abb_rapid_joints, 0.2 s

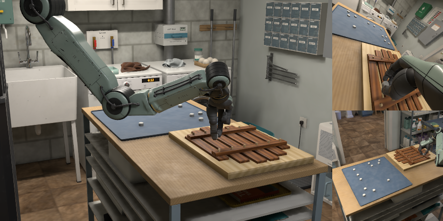R joints 33 34 81 40 -110 -74, 622 -206 96, 0 1 -100, 55 83 0, 12, tips 19 40 149, 30 72 149, 7 71 150, -13 52 67. Torso joints 695. Base. Camera 27 -1492 568, 30 92 -27, 95 -31 0
MoveAbsJ [33.1,34.4,80.5,40.0,-109.7,-73.9], vmax, fine, tool0;
g_MoveTo 12.2;
Set_thumb [19.0,40.5,148.7];
Set_index [30.4,72.4,149.4];
Set_middle [7.4,71.1,149.6];
Set_ring [-13.4,52.2,67.2];
Set_torso [695.2];
Set_base [0.0,0.0,0.0];

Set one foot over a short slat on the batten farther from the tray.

MoveAbsJ [36.4,36.3,76.3,39.5,-108.6,-76.9], vmax, fine, tool0;
g_MoveTo 0.0;
Set_thumb [20.4,57.3,143.5];
Set_index [29.1,65.2,147.0];
Set_middle [7.2,63.9,146.1];
Set_ring [-13.4,52.3,67.2];
